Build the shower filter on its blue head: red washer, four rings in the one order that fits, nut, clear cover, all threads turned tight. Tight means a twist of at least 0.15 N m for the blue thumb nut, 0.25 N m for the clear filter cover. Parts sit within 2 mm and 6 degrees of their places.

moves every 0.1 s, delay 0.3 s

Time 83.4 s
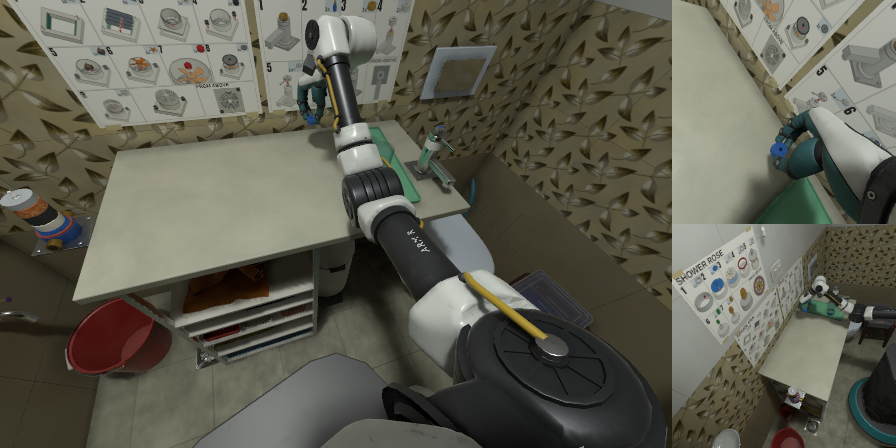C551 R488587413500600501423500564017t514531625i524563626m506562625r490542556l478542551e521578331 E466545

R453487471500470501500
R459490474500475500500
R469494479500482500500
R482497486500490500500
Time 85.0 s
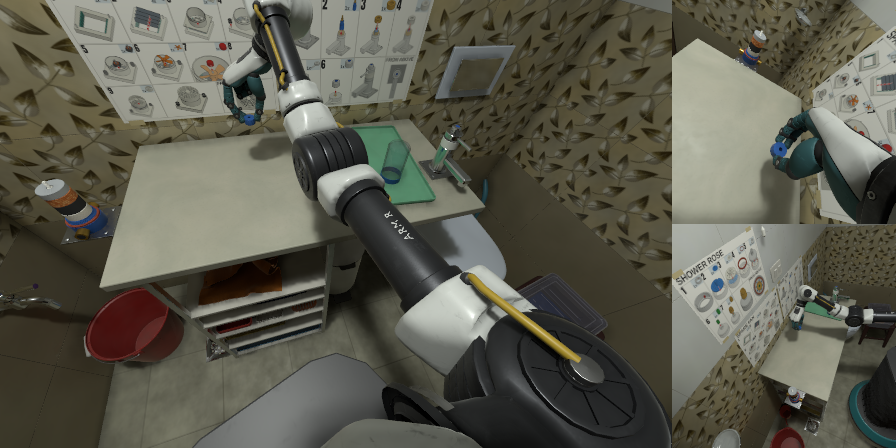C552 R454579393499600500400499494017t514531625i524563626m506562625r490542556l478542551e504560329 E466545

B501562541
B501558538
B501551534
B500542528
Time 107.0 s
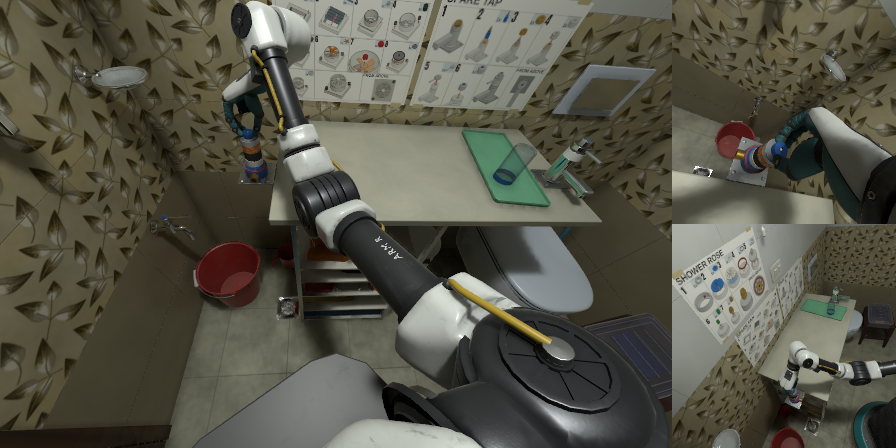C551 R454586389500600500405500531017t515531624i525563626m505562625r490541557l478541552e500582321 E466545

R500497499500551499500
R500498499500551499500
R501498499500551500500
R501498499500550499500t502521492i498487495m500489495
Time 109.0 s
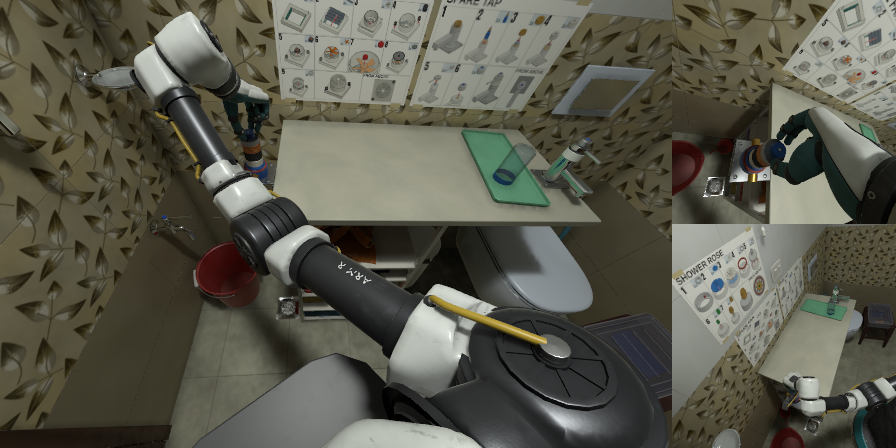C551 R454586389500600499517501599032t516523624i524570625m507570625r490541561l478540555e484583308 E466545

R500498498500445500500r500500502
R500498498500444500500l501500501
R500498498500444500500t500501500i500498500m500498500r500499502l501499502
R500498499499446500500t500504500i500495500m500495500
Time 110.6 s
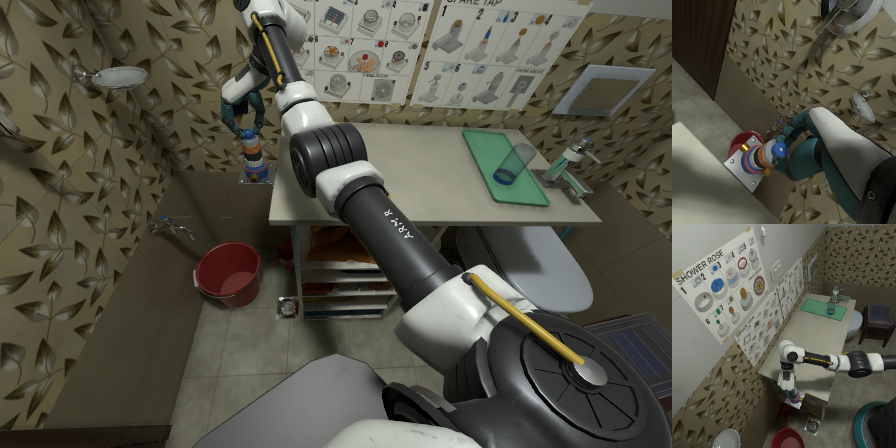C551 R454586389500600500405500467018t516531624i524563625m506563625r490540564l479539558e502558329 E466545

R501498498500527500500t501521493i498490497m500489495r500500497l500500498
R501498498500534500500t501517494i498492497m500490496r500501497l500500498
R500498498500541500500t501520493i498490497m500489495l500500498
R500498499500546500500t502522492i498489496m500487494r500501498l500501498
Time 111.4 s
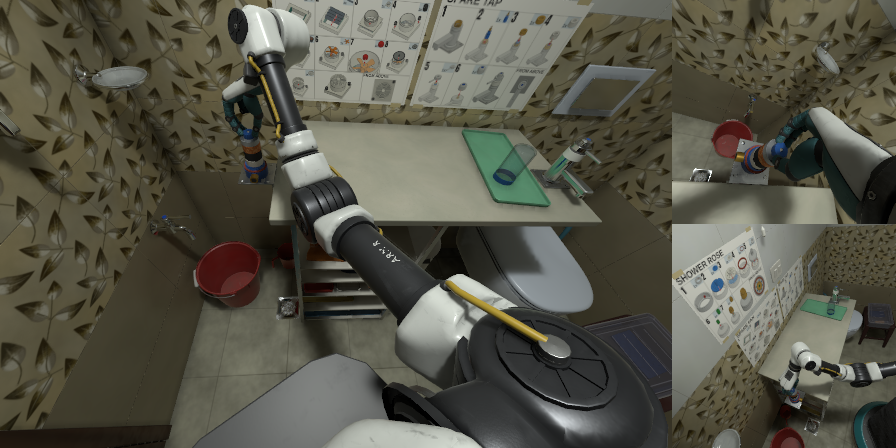C551 R454586389500600500406500534017t515531624i524562625m506563625r490541558l479540552e501581322 E466545

R501498499501550499500t502523491i498488495m499487494
R501498499501550499500t501517494i499492497m499490496r500501499l500501500
R501498498500551499500
R502498499500551499500
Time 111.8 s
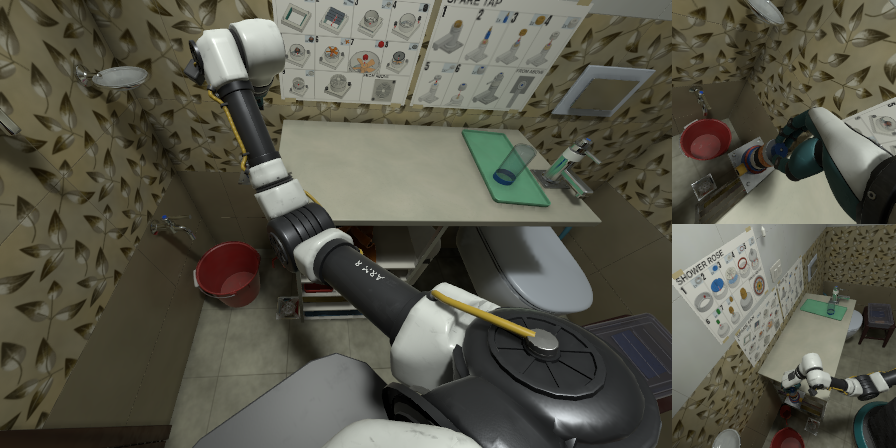C551 R454586389499600499451500587017t516531624i524562625m506563625r490542556l478541551e492587313 E466545

R502498499500551499500t501518494i498491497
R502498498500549499500t501522493i498489497m500488495
R501498498500544500500t501525491i497488496m500487494
R502498498500536500500t501523492i498489497m500488495
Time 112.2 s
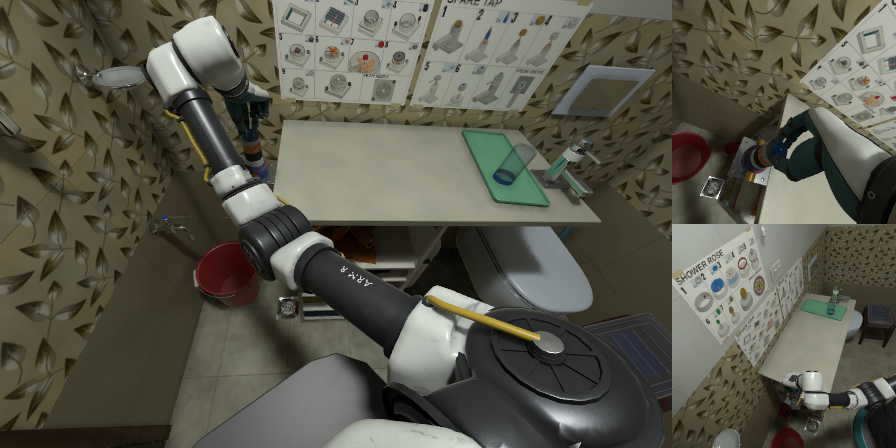C551 R454586389500600500527500596017t516530624i524562625m506562625r490543556l478542551e482578308 E466545

R502498498500522500500t501511497i499495498m499495498
R502498498500507500500t501500500i500501500m499500500
R502498498500493500500t500497500i500503500m499503500
R502498498500482500500t500496500i500505500m500505500
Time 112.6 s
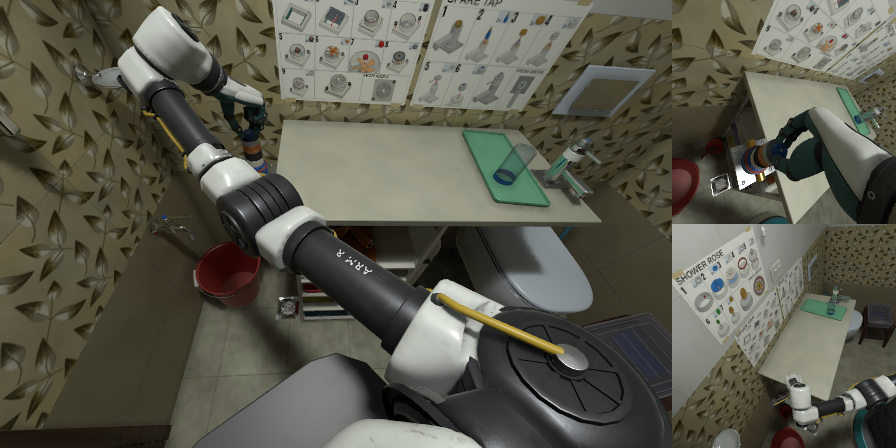C551 R454586389500600500572500570017t515530624i524561625m507562625r490543556l478542551e480566310 E466545

R501499498499470500500t499496500i500507500m500507500r500498502l500499501
R500499498499460500500t499496500r500498506l501498505
R500499499500452500500t499498500r500500505l501497505
R500498499501447500500r500499504l501498505
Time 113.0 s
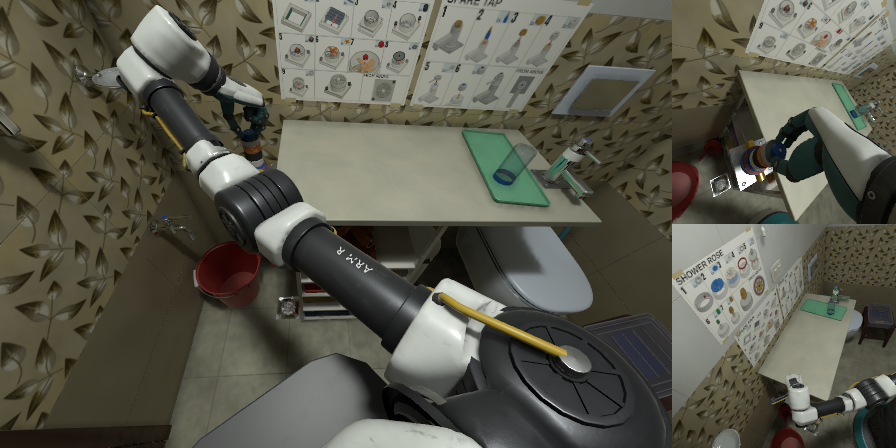C551 R454585389500600501569500573023t516526624i524564625m506565625r490543556l478542551e480568310 E466545

R500498498501446500500m501500500r500500502l500500503
R500498498500445499500r500500502l500500503
R500499498500444499500r500500502
R500498499500444500500r500500502
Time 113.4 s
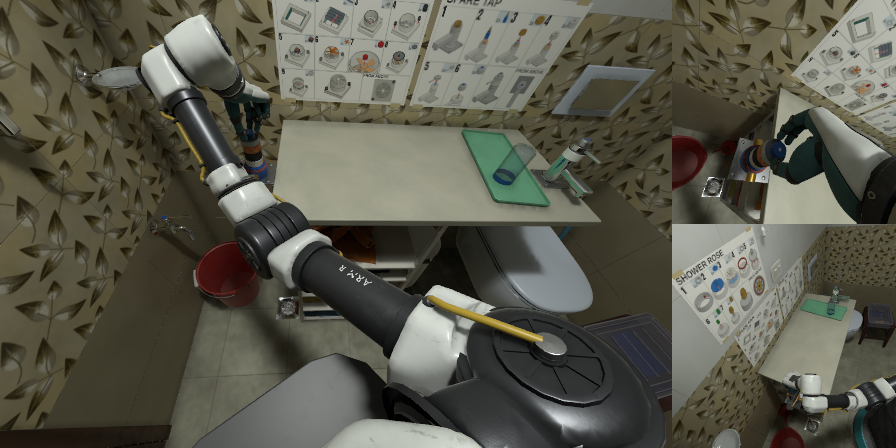C551 R454586389500600500513500599032t515523624i524570625m506570625r490541561l479539556e484582308 E466545

R500498499500444500500r500500502l501500501
R500498498500444500500r500500502
R500498498499445500500t500505500i500496500m500495500
R500498498499448500500
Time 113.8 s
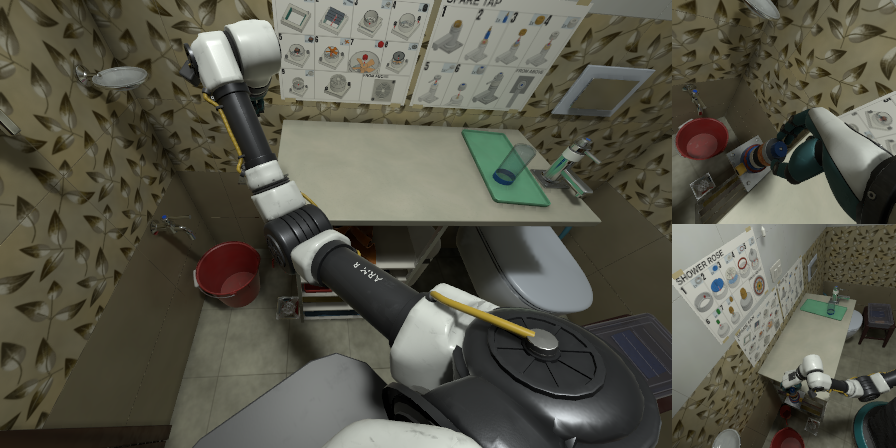C551 R454586389501600500440500580032t515523624i524570625m507570625r490541564l478539559e493587314 E466545

R500497499499453501500i500496500m500495500
R500498498499462501500t500504500i500496500m500495500
R500498498500470500500t500504500i500496500m500495500
R501498498500478500500t500504500i500496500m499500500
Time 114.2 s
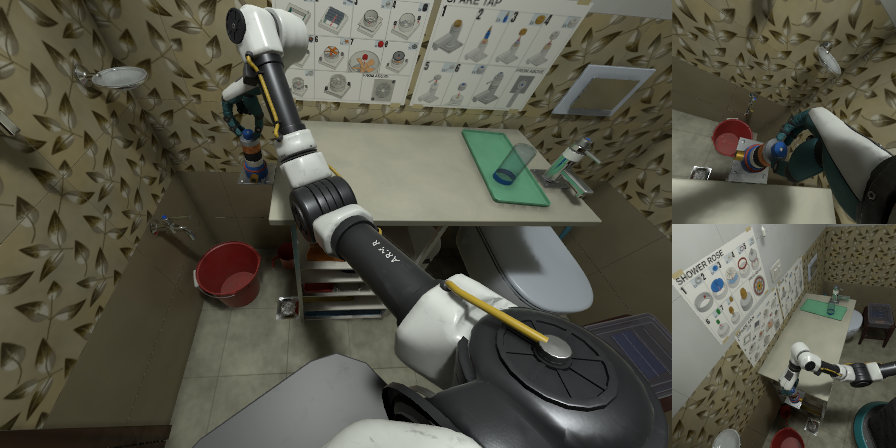C551 R454586389501600501400501508024t515527624i524566625m507566625r490541566l479539559e502573326 E466545

R501498497500488500500t500503499i499498499m500498499
Rt501514496i498493498m499493497r500500498l500500498
Rt501520493i498490497m500489496r500500497
Rt502521492i498489496m500489495l500500497
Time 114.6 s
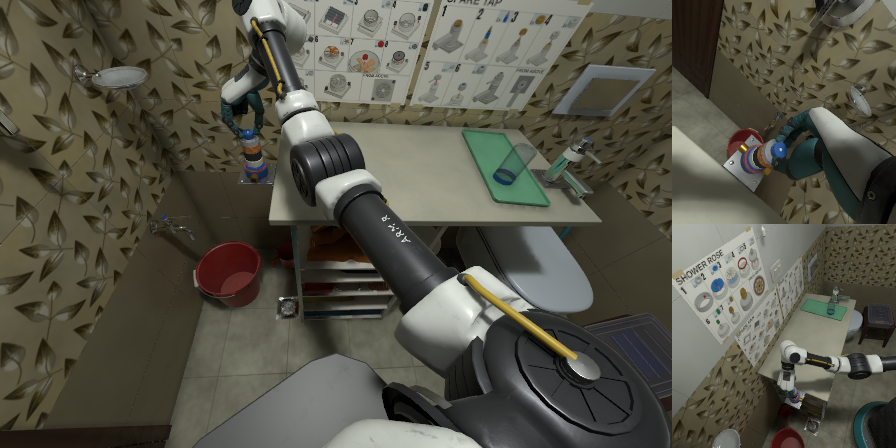C551 R454586389500600500404500471020t515529625i524564626m506563626r490541566l479539559e502560328 E466545

R500498498500501500500t502518494i499490497m500491496r500500497
R500498498500507500500t502520493i499489496m499489495r500500497l501500498
R501497497500515500500t502521492l501501498
R501498497500525500500t502522492r499500497l501501498
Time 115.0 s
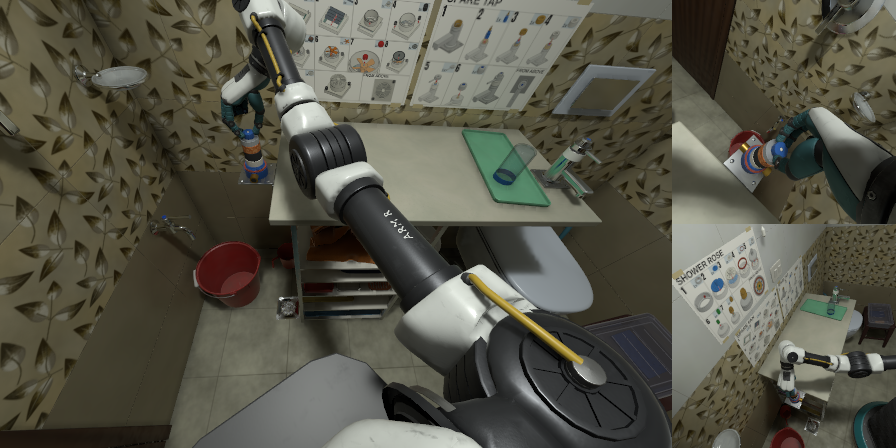C551 R454586389500600500405500468017t515531624i523564625m506563625r490541563l479539557e502558328 E466545

R500498498500533500500t502517494i498491497m500491496l500500498
R500497498500540500500r500501497l500500498
R500498498500545500500t503518494i498490497l500500498
R500498498500549500500t503521493i498489497m500489496r500501498
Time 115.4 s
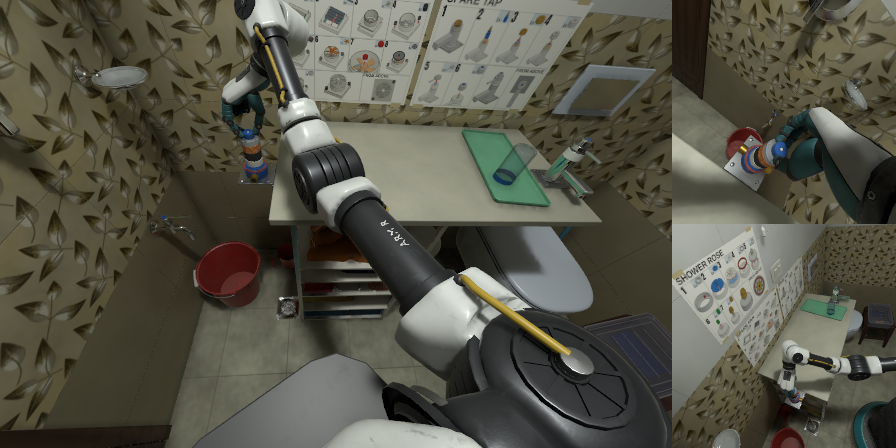C551 R454586389500600500400500492017t514531624i524563625m505562625r490541560l479540554e503573326 E466545

R500498498500550500500t504524491i498487496m500488495r499501498l500501499
R500498498500550499500t503525490i498486495m500487494l500501499
R500498498500551499500r500501499
R500498498500551499500r500501499l500501499
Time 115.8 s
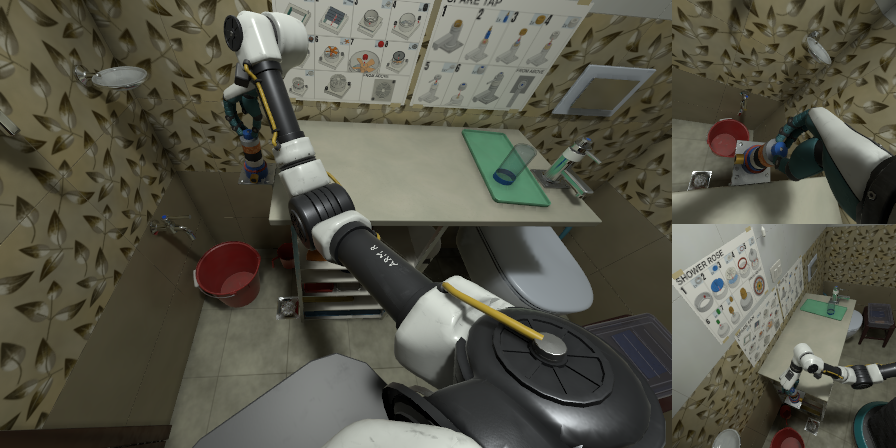C551 R454586389500600500411500546017t515531624i524564625m506563625r490541557l479540552e500583320 E466545

R500498498500550499500
R500498499500550499500
R500498499500551499500
R500498499500550499500
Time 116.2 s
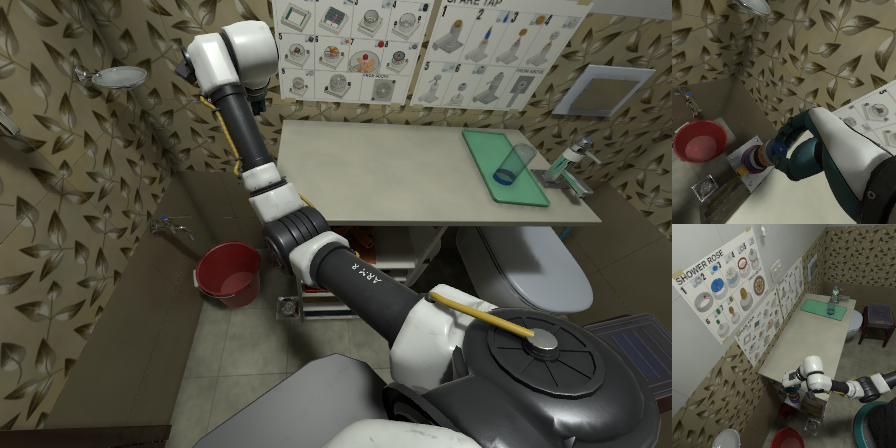C551 R454586389499600500471500596017t515531624i525563625m507563625r490543556l478542551e487586309 E466545

R500498499500549499500
R501498499500545500500
R501498499501538500500t505525491
R501497499501527500500t503515496i498493498m499493497
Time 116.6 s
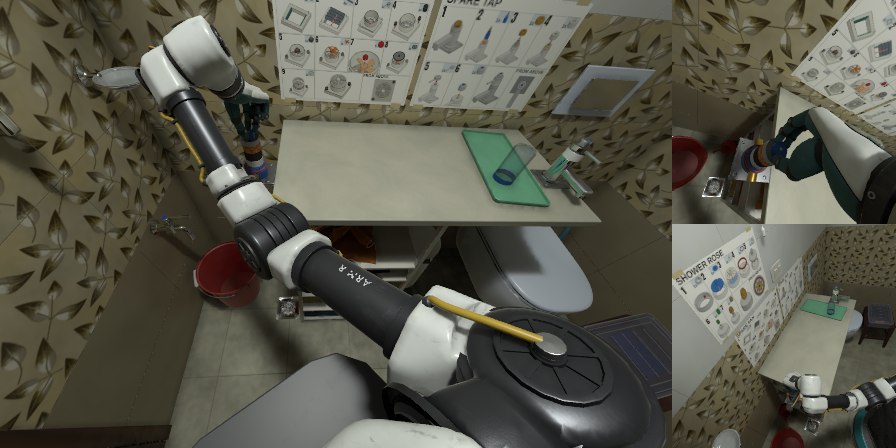C551 R454586389500600500532500595017t515531624i525563625m507562625r490543555l478542551e482579308 E466545

R501497498500511500500t500502500i500499500m500499500
R501498499500497501500t499498500i500502500m500502500
R501498498500485500500t499497499i500504500m500504500
R501498498500473500500t500495499i500506500m500507500r500499502l500499501
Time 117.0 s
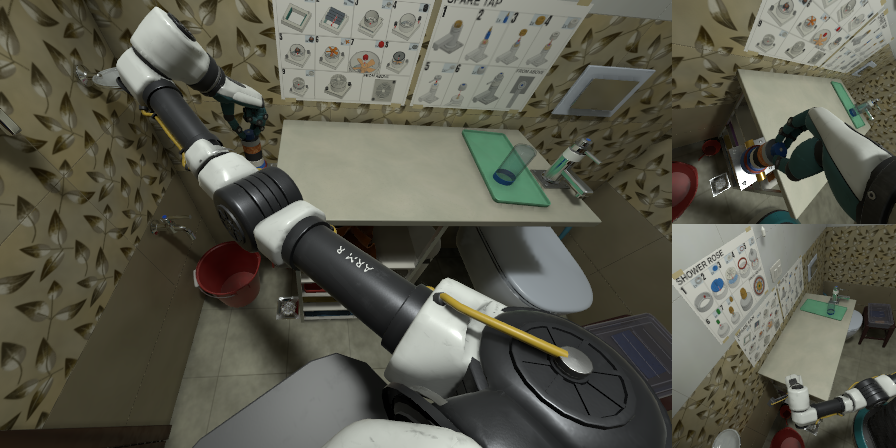C551 R454586389500600500577499564018t515530624i524563625m507562625r490543555l478542551e479563311 E466545

R500499498500462500500r500499504l500498504
R500499499500454500500t500497500i499503500r500498507l501497504
R500499498500449500500t500499501l501499505
R500498498500446500500
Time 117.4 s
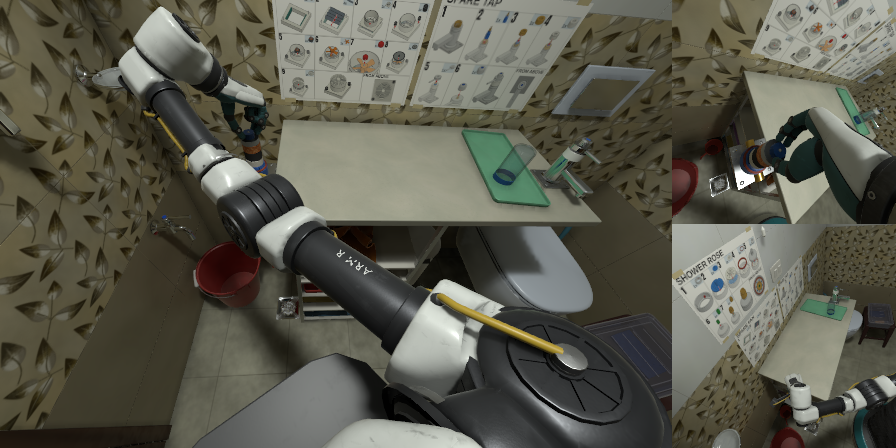C551 R454586389500600500563500578025t514526624i524567625m507566625r490542556l478542551e480571309 E466545

R500498498501445500500m499500500r500500502l500500503
R500498499501444500500r500500502l501499502
R500498499500444500500r500500502l500500502
R500498499500444500500r500500502
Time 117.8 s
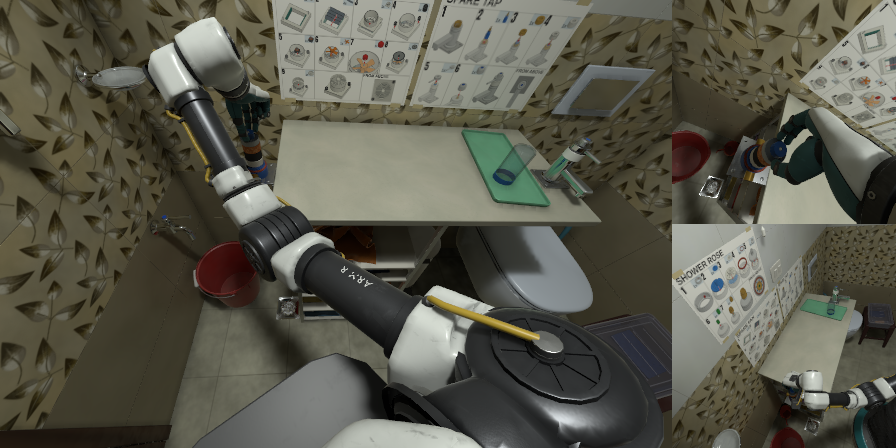C551 R454586389500600499499501600031t514523624i524570625m507570625r490540562l479540556e485584308 E466545

R499497498500445500500r500500502l500500501
R500498498500445500500t501506500i500497500m500495500
R500497498499447500500
R500498499499451500500i500496500m500495500
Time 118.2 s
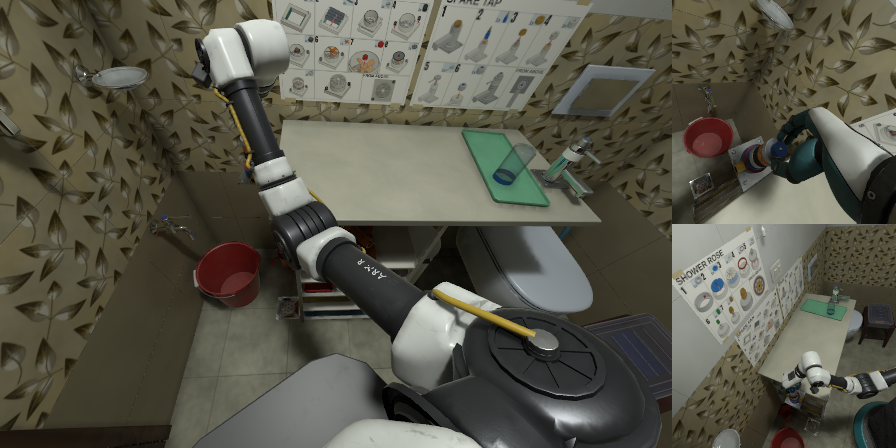C551 R454586389500600501423500564031t514524625i524570625m506570625r490540565l478539559e498585318 E466545

R500498498499459501500t500505500i500496500m500495500
R500498498500467501500t500504500m500495500
R501498498500475500500t500499500i500496500m500501500
R501498497500485500500t500507498i500498500m500497499r500500499
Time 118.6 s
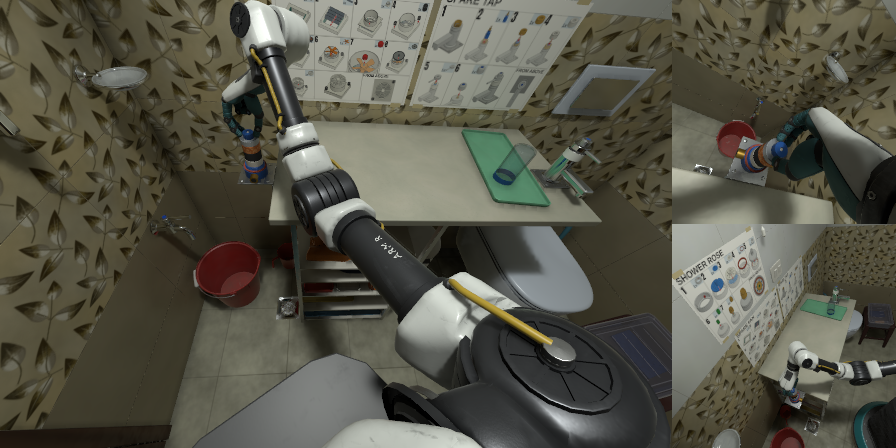C551 R454586389501600500400501497022t515529625i524566625m506565625r490540566l478539559e502570327 E466545

Rt501518494i499493498m500492496r500500497l501501498
Rt502526491i498490497m500488495
Rt502525490i498489496m500487494r500500497l501500497
Rt502521492i498491497m500488495r500500497l500500498
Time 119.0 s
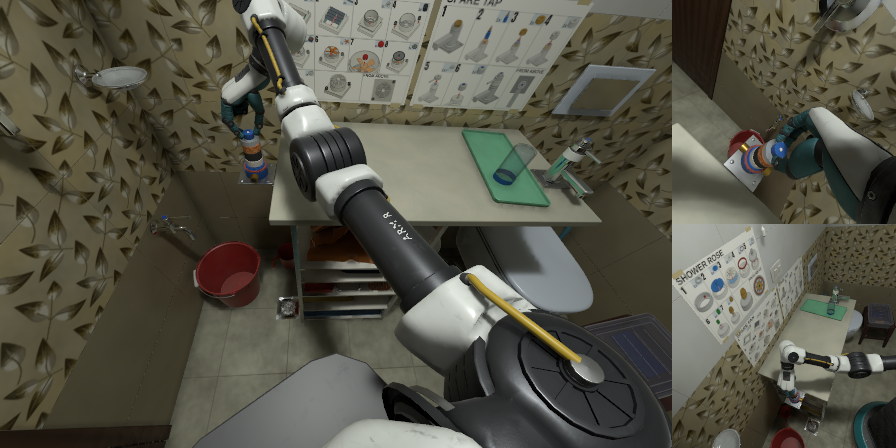C551 R454586389500600500405500468020t516529625i524565626m506564626r490540566l478539559e502559328 E466545

R500498497500505499500t501518494i499492498m500490496l500500498
R500498497500512499500r500500497l500500498
R500498497501522500500r500500497l501501498
R500498498501531500500t502518494l501501498
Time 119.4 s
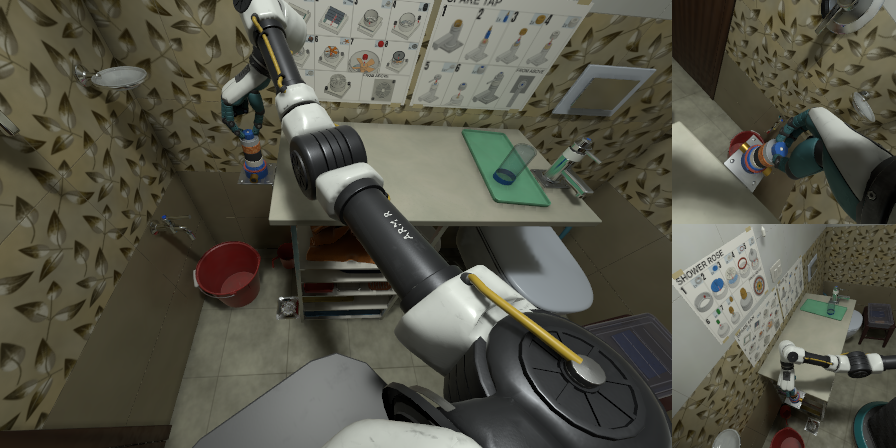C551 R454586389500600500405500468017t516532624i524564625m506564625r490540562l479540556e502560328 E466545

R500498498500538500500r500501497l500501498
R500498498500543500500t503520493i498492497m499488495l500500498
R499498498500548500500t503521492i498491496l500500498
R499498499500550500500t504518494i498492497m499489495r499501499l500501498
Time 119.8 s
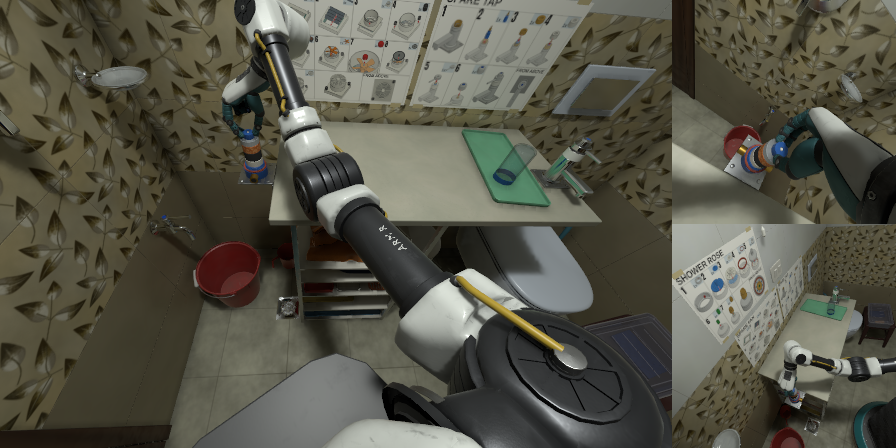C551 R454586389500600501400500495017t515532624i524564625m506564625r490540559l479540554e502572326 E466545

R500498499500551500500t506520493m500488495
R500498499500551500500t508523491i498490497m500487494r500501499
R500498499500551499500t510526490i498489497m500486494r500501499
R500498499500551499500
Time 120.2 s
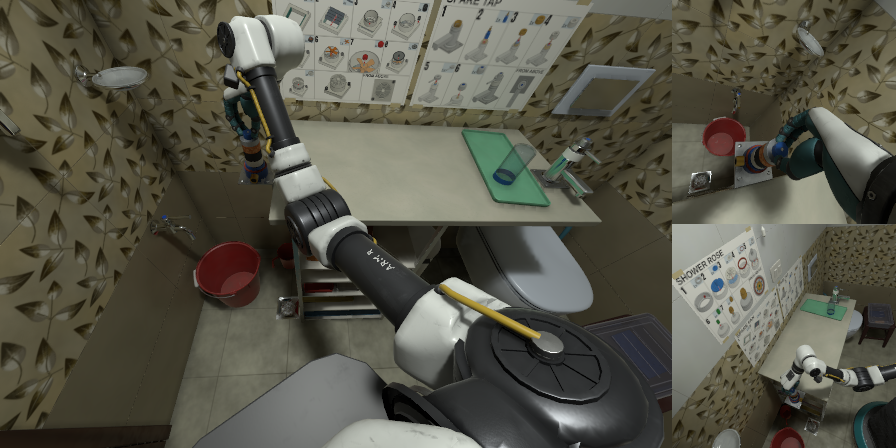C551 R454586389500600500417500556017t512532624i524563625m506563625r490541557l479541551e498585319 E466545

R500498499501547499500t512526490
R501498499501535499500t514526489m499485493r500501500
R502498499500525499500t516527490
R500498499500494500500
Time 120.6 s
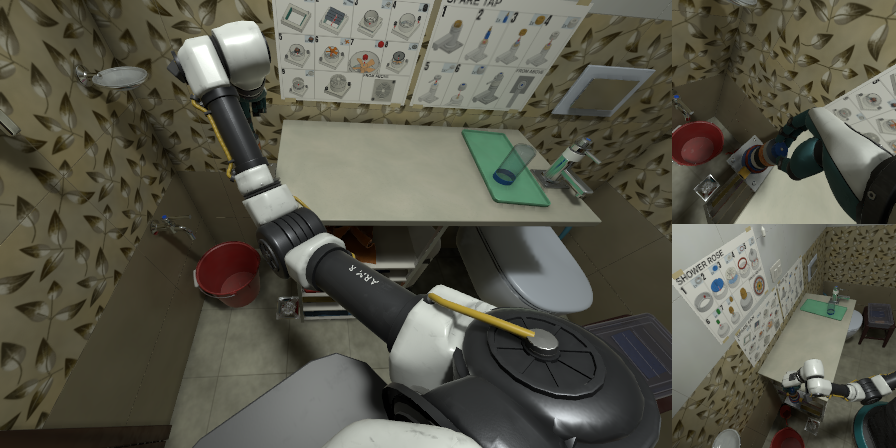C551 R454586389499600500481500598015t508532623i524562625m507564625r490542556l478542551e486585309 E466545

Rt518526489i497490496m498484493
hold
Rt516527489m499487494
R498498498500500500500
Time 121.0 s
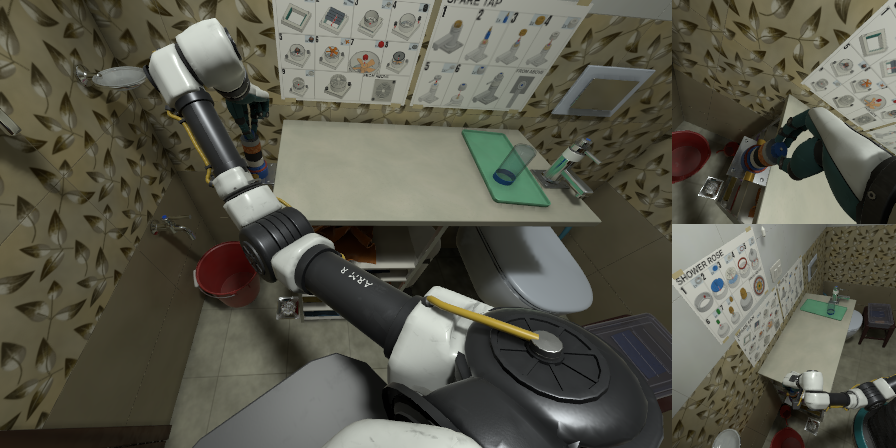C551 R454586389500600500502500600015t508533623i525562625m507563625r490543556l478542551e485584308 E466545

Rt511518494i498492497m500492497
Rt503504499i499498499m500498499
R498497499t500498500i500501500m500501500
R498496499t500496500i500503500m500504500
Rt502493500i500507500m500507500r500499501l500500501
R499494498t504491500i499509500m500510500r500498503l500499504
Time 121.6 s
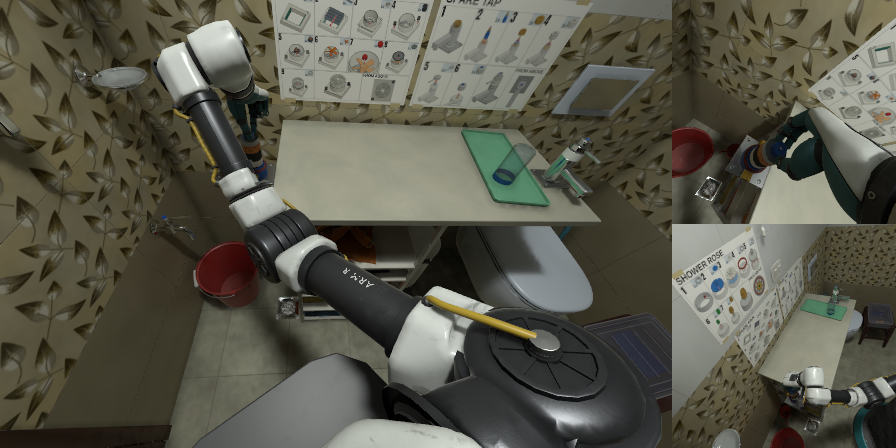C551 R454586389500600500493500600016t510532624i525563625m505562625r490543556l478542551e485585308 E466545

R499494498t505492501i499505501m501506501r500497504l501497504
R500495498t504497501r500499506l500499504
Rr500499505
Rl500500502
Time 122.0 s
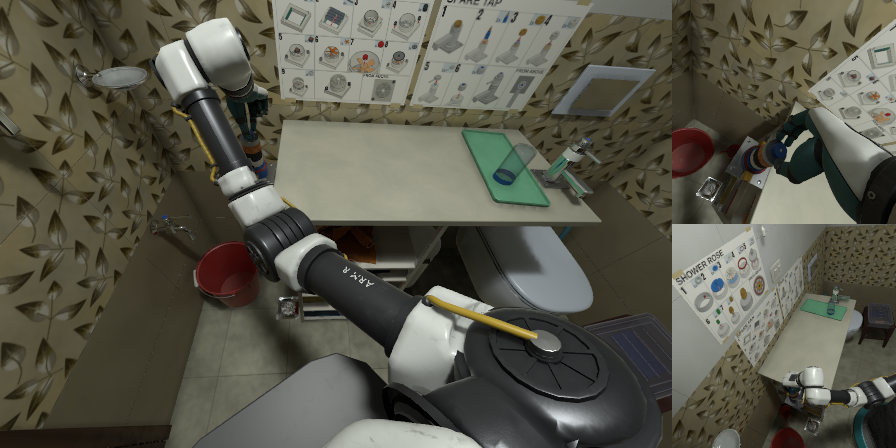C551 R454585389499600500494500600029t511525624i525570625m505569625r490542557l478541552e485584308 E466545

Rr500500502
Rr500500502l500500502
Rr500500502l500500502
hold
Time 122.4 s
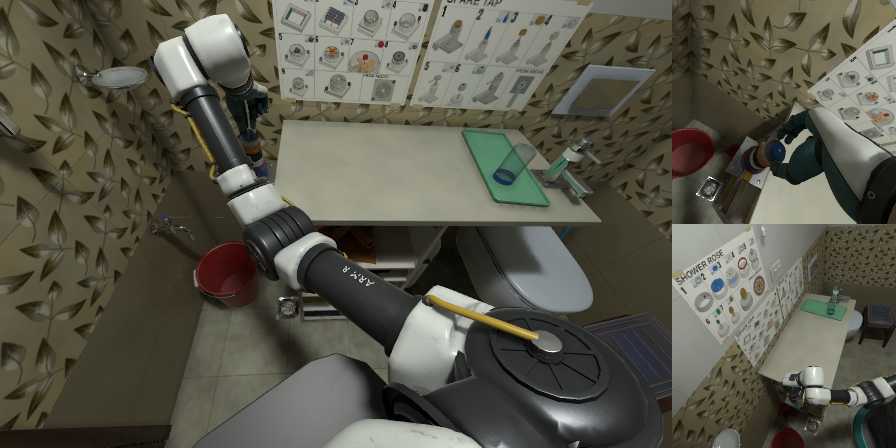C551 R454584389499600500494500600035t515522625i524571626m506571626r490540564l478540557e485584309 E466545

R499499499
Rl501500501
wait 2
R509493501t500493500i500508500m500508500
R521489504t500484500i500516500m500516500
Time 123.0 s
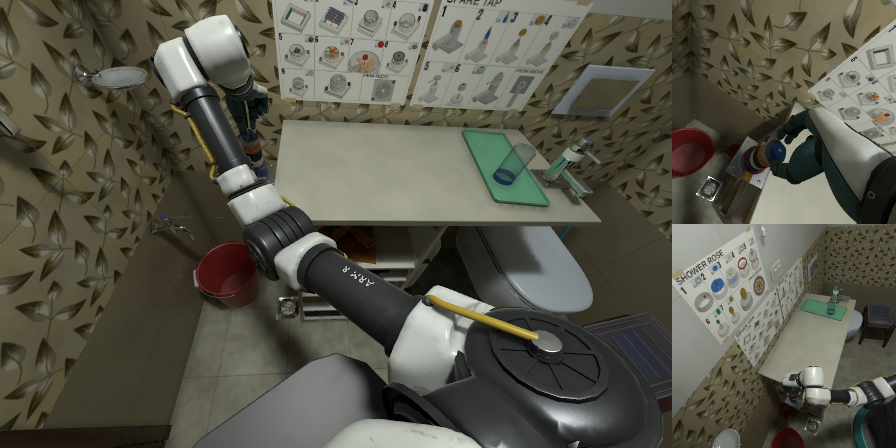C551 R454585389499600500494500600035t515522625i524571626m506571626r490540566l479540559e485584309 E466545

R536488508
R545491511
R552493513
R555495513
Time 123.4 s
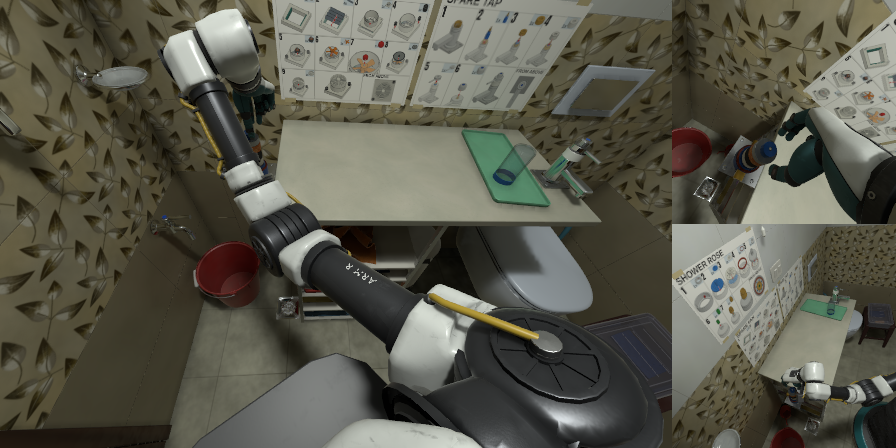C551 R459582391499600500494500600055t515512625i524582626m506582626r490540566l479540559e487584310 E466545

R556496511500499500500
R556497510500498500500
R555497509500498500500
R556498508
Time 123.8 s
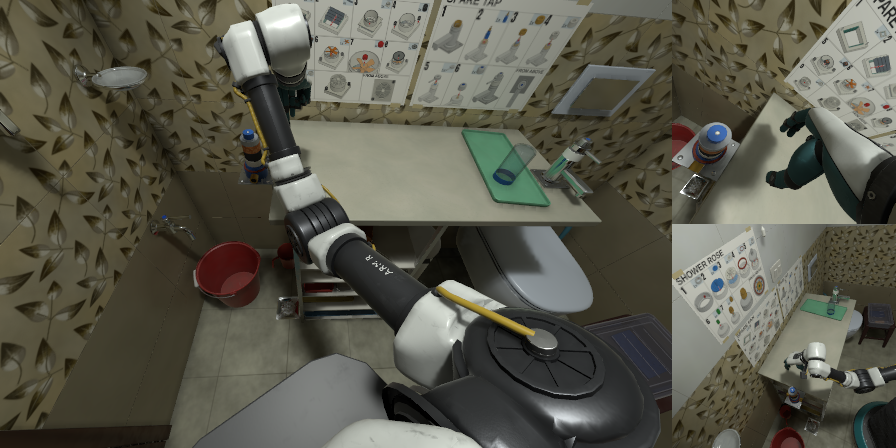C551 R483581397499600500493500600066t515506625i524587626m506587626r490540566l479540559e503588320 E466545

R556497507
R556497506500502500500
R557497505500504500500
R557498504500505500500
